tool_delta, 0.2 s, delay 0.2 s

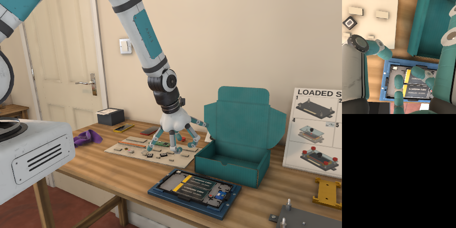R 29 339 796, 23 94 25, 28 18 -94, 48, tips 0 -32 133, 112 -36 130, 19 26 133, -19 25 133, -113 -37 129. Base. Camera 442, -1 27 96, 100 4 0

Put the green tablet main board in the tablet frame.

R495438506504500420501t500500500i502500498m500500500r500501500l500500499 B500500500
